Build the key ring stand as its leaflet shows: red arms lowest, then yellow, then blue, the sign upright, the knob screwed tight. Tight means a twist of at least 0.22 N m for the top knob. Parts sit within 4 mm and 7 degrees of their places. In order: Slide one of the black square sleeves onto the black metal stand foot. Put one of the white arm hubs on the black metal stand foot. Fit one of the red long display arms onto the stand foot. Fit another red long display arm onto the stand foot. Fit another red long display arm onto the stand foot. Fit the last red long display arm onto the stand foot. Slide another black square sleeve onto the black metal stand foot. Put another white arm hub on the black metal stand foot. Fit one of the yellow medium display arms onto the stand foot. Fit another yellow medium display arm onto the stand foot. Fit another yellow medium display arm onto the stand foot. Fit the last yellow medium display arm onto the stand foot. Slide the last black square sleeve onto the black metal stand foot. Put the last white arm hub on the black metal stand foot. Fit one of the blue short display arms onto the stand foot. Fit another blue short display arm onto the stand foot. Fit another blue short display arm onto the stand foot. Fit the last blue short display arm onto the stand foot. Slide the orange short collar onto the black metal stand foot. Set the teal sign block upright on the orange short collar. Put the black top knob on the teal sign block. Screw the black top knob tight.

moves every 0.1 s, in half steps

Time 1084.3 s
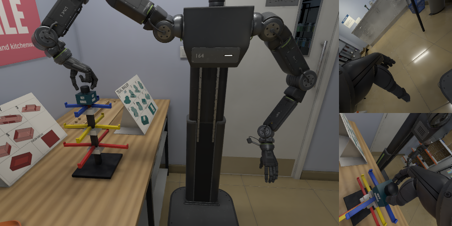C524 R419555438497600501588503547040t513513604i520566605m505565605r491534555l482533550e434463468 L614670447500600500508500600081t513510603i518411604m503410605r489410602l476412586e653562481

R502498502502360498500e530478448
R502498502502360498500
R502498502502360500500
R502498502500360498500
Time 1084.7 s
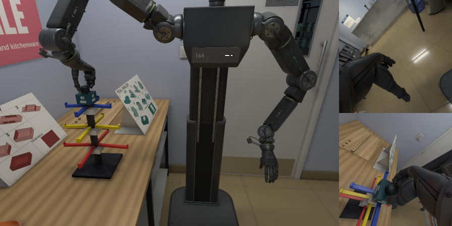C524 R419555438498600499530501595040t513513604i520566605m505565605r491534555l482533550e438459461 L614670447500600500508500600081t513510603i518411604m503410605r489410602l476412586e653562481

R502498502500360500500
R502498502502360500500e518468530
R502498502502360500500e500482556
R502498502502360500500e490488576
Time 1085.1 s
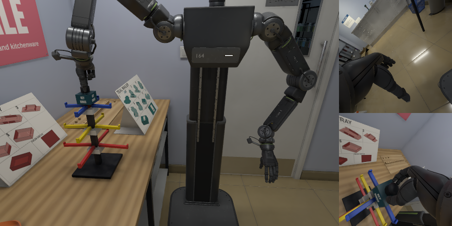C524 R419555438499600499454501589040t513513604i520566605m505565605r491534555l482533550e441455465 L614670447500600500508500600081t513510603i518411604m503410605r489410602l476412586e653562481

R502498502500360500500e479498596
R502500502500360500500e479504610
R504500500500360500500e483510622
R506500500500360500500
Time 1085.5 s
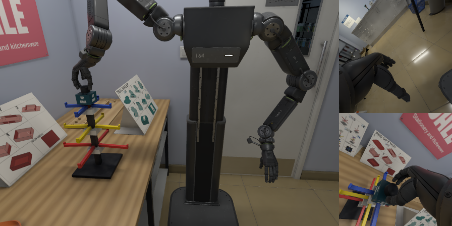C524 R418555438501600499405501531040t513513604i520566605m505565605r491534555l482533550e439455481 L614670447500600500508500600081t513510603i518411604m503410605r489410602l476412586e653562481

R506500500500360500500e509502616
R506500502500360502500e511510624
R506500504500360500500e509528632
R504500506500366502500e509534618
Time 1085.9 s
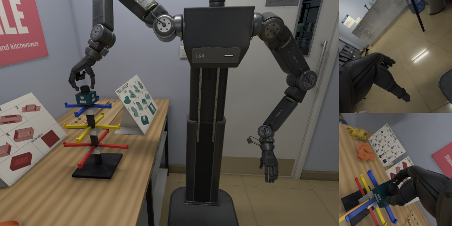C524 R419555438501600501411501455040t513513604i520566605m505565605r491534555l482533550e441456500 L614670447500600500508500600081t513510603i518411604m503410605r489410602l476412586e653562481

R502500506498384502500e512522580
R500500504498410502500
R500500502498446500500
hold
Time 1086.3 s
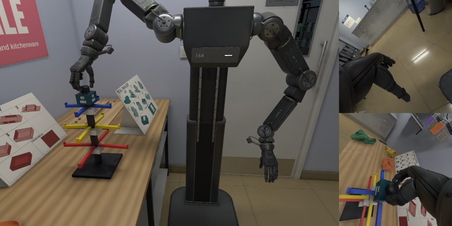C524 R419555439500600501447500415040t513513604i520566605m505565605r491534555l482533550e442458508 L614670447500600500508500600081t513510603i518411604m503410605r489410602l476412586e653562481

hold
hold
hold
hold
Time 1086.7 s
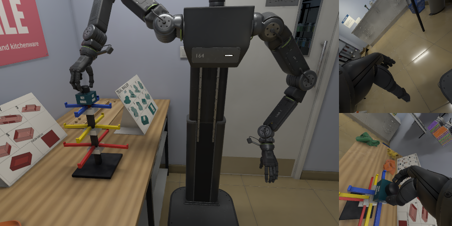C524 R419555439500600500451500413040t513513604i520566605m505565605r491534555l482533550e443457508 L614670447500600500508500600081t513510603i518411604m503410605r489410602l476412586e653562481

hold
Rt500502500i500498500m500499501
Rt500505500i500495500m500496501
Ri500495500
R502498500t500505500i500495500m500494500
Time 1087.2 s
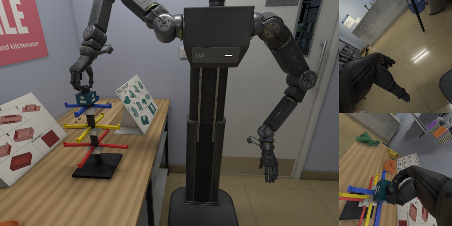C524 R419555439500600500451500413033t513516604i520562605m505562606r491534555l482533550e443457508 L614670447500600500508500600081t513510603i518411604m503410605r489410602l476412586e653562481

Rt500504500i500495500m500494500
Rt500504500i499500500m500499499
Rt500501500m500500499
Rt501512497i499492498m500492497l501500499
Rt502526491i499484496m499484495r500500498l501500498
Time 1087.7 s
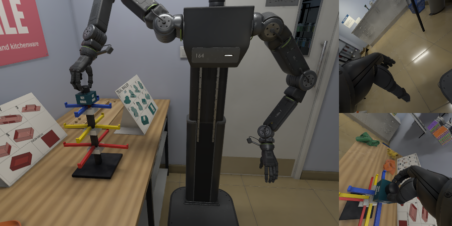C524 R419555438500600500451500413029t513520604i520561606m505561605r491534555l482533550e443457508 L614670447500600500508500600081t513510603i518411604m503410605r489410602l476412586e653562481

Rt504536483i498477493m499478491
Ri497479493r500500498l501500498
Rt504536483m499479491r500500498l501500498
Rr500500498
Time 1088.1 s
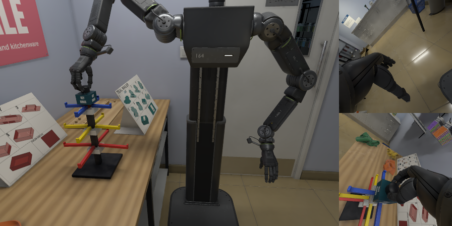C524 R419555438500600500451500413024t513521604i520558605m505559605r491534553l483533548e442458509 L614670447500600500508500600081t513510603i518411604m503410605r489410602l476412586e653562481

Rr500500498l500500498
R500496502500504500500
R500496502500540500500r500500498l500500498
R500498502500584500500
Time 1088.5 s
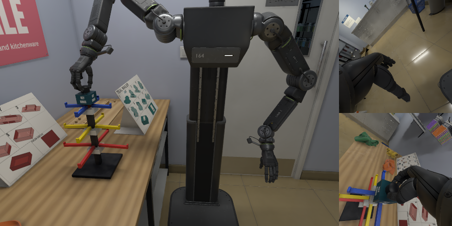C524 R419555438500600500446500416024t514521604i519558605m504558605r492534551l482533546e442458509 L614670447500600500508500600081t513510603i518411604m503410605r489410602l476412586e653562481

R500498502500620500500
R500498504502636500500t502536483m501481492r500501498l500501498
R500496504502642500500e442552434
R500496504502644500500e453528400
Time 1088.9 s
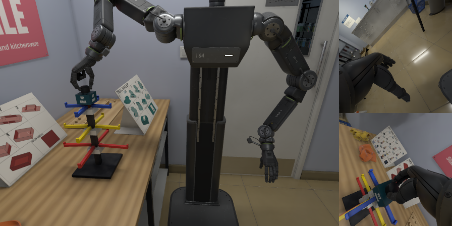C524 R419555438501600500405501469024t514521604i520558605m505558605r492535548l482534544e435467507 L614670447500600500508500600081t513510603i518411604m503410605r489410602l476412586e653562481

R502496504502646502500e467504376
R502498506502646502500t501537482r500501499l500501499e489480362
R502498506502646502500e509464360
R502498506502646500500e529452362
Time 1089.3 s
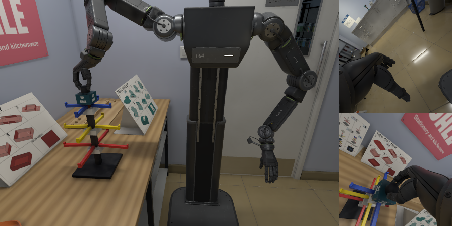C524 R418555438500600500412500547024t514520604i520557605m506558605r492536547l482535543e431466487 L614670447500600500508500600081t513510603i518411604m503410605r489410602l476412586e653562481

R504498506502648500500e545448364
R504498506500648500500e555452368
R504498502500646500500e543474394
R504498500498646500500e528492418
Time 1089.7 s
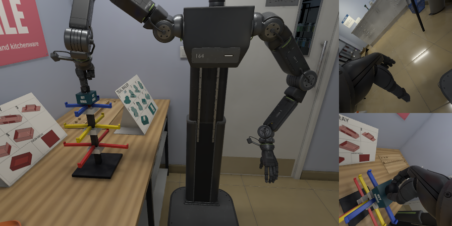C524 R418555439500600501474499597024t513520604i520556605m506557605r492536547l482535543e437459467 L614670447500600500508500600081t513510603i518411604m503410605r489410602l476412586e653562481

R504498500498646502500e508510452
R504496502498646502500i498483494m499483492
R504496504498646502500
R504496502498646500500e476522528
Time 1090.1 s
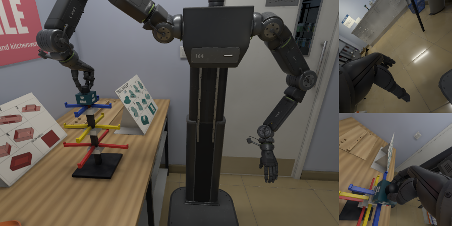C524 R418556438500600500552500586024t512520604i521556605m506557605r492536547l482535543e437461462 L614670447500600500508500600081t513510603i518411604m503410605r489410602l476412586e653562481

R504496502498646500500
R504496502498646500500
R504496502500648500500
R502496500500648500500
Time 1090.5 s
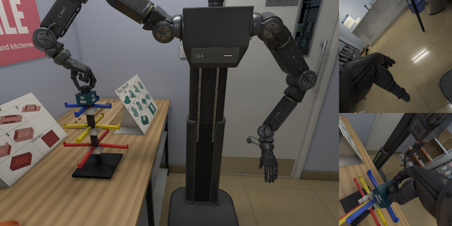C524 R419556439500600500597500522024t510520604i521555605m507558605r492536547l482535543e434462470 L614670447500600500508500600081t513510603i518411604m503410605r489410602l476412586e653562481

R502496500500648500500
R502496500498648502500t507538482i497485494m498481492
R500496500500648502500
R500496500500646502500
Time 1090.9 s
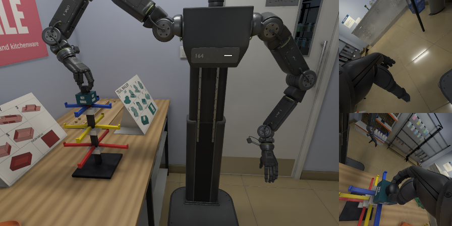C524 R419556439501600500584499445024t510520604i521555605m507558605r492536547l482535543e436458480 L614670447500600500508500600081t513510603i518411604m503410605r489410602l476412586e653562481

R498496502500632502500
R498496502500612502500t508538482
R498496502502576502500
R498496502502542500500
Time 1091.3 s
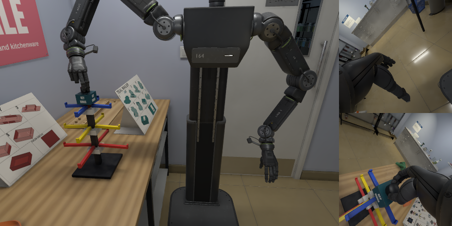C524 R419556438500600499534499406024t511520604i521556605m507558605r492536547l482535543e441453489 L614670447500600500508500600081t513510603i518411604m503410605r489410602l476412586e653562481

hold
hold
hold
hold
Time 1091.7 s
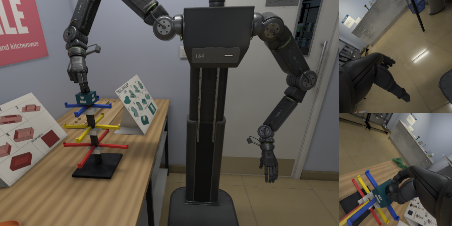C524 R419556438500600500526500404024t513521604i521557605m507558605r492536547l482535543e441452490 L614670447500600500508500600081t513510603i518411604m503410605r489410602l476412586e653562481

Rt503522492i498490497m498489496
Rt500502500i500499500m500499500
Rt500499500i500501500m500501500
Rt500498500i500501500m501501500
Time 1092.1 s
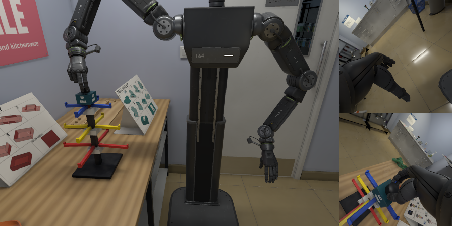C524 R419555438500600500526500404028t513519605i522559605m507560606r492536547l482535543e441452490 L614670447500600500508500600081t513510603i518411604m503410605r489410602l476412586e653562481

Rt500499500i500501500m500501500
Rt500498500i500502500m500502500
Rt500492500i499507500m500507500r500499502l500499502
R502500502t500494500i499508500m499507499r500498505l500499504
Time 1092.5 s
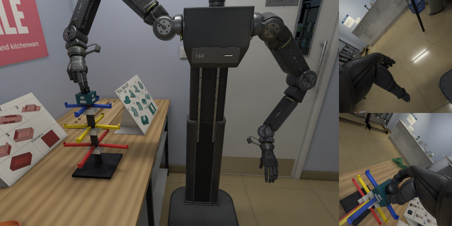C524 R418555439500600500527500404038t513514605i521564605m507565606r492535548l482534544e442452489 L614670447500600500508500600081t513510603i518411604m503410605r489410602l476412586e653562481

R502500502t500496500i498506500m499503499r500500504
Rt499500500i499500500r500500503
Rm499498500r500500502l501499503
Rt500501500
R502498500500480500500r500500502
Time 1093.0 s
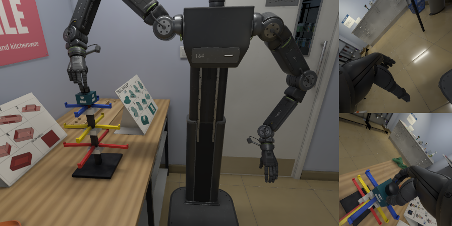C524 R419555439500600500527500404041t512512604i520566605m505566605r492534553l482533548e442452490 L614670447500600500508500600081t513510603i518411604m503410605r489410602l476412586e653562481

R502498500500440502500r500500502l500500502
R500500500500400502500
R500500500500376500500
R500500502500366498500r500499501e466540438
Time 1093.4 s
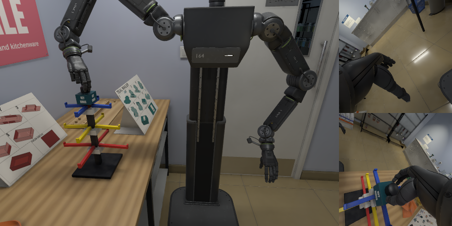C524 R419555438499600500565500424040t513513604i520566605m505566605r492534555l482533550e438455484 L614670447500600500508500600081t513510603i518411604m503410605r489410602l476412586e653562481

R500500502502362498500
R500500502502360500500
R502498502500360500500
R502498502500360500500
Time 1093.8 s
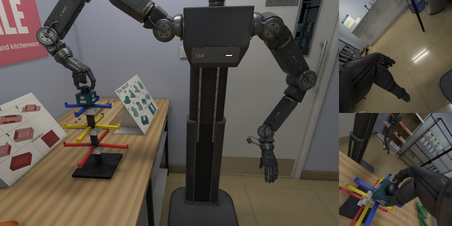C524 R419556438500600499600500491040t513513604i520566605m505566605r492533555l482533550e434461475 L614670447500600500508500600081t513510603i518411604m503410605r489410602l476412586e653562481

R502498502500360500500e500516444
R500498502502360500500e514502438
R500498500502360500500e530484428
R502498500502360500500
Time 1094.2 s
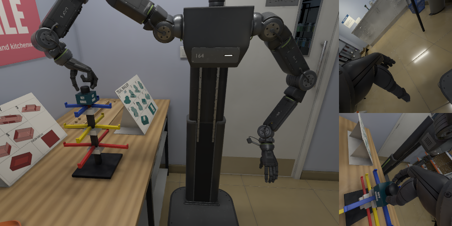C524 R418556439500600499577500563040t513513604i520566605m505566605r492533555l482533550e435463465 L614670447500600500508500600081t513510603i518411604m503410605r489410602l476412586e653562481

R504496500500360500500e540468452
R504496500500360500500
R504496502500360500500e532466494
R502496502500360500500
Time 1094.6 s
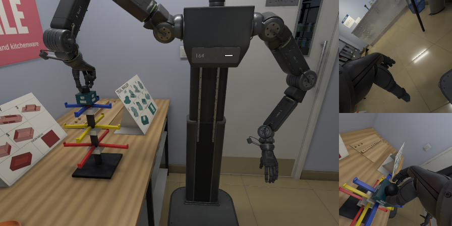C524 R419555439500600500511500599040t513513604i520566605m505566605r492533555l482533550e441458460 L614670447500600500508500600081t513510603i518411604m503410605r489410602l476412586e653562481

R502498502500360500500e508474540
R502498500500360500500e496482560
R504498500500360500500e484490580
R502498500498360500500e479498598
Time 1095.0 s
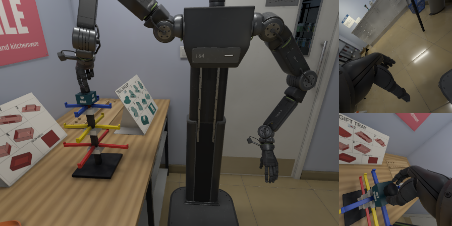C524 R418555439501600501438500578040t513513604i520566605m505566605r492533555l482533550e441454467 L614670447500600500508500600081t513510603i518411604m503410605r489410602l476412586e653562481

R504498500498360500500e477504612
R506500500498360500500e487504614
R506500500498358500500e495506622
R506500500498358500500e507504622
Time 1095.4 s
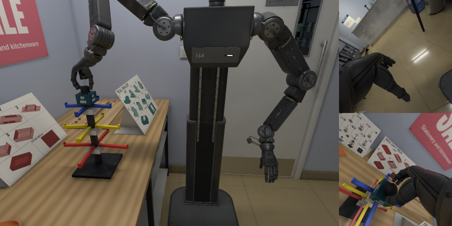C524 R418555438500600501401500512040t513513604i520566605m505566605r492533555l482533550e439454485 L614670447500600500508500600081t513510603i518411604m503410605r489410602l476412586e653562481

R506500500498360500500e511512628
R508500504498368500500e511524624
R506500504498384500500e509530610
R504500504498412500500e508528580
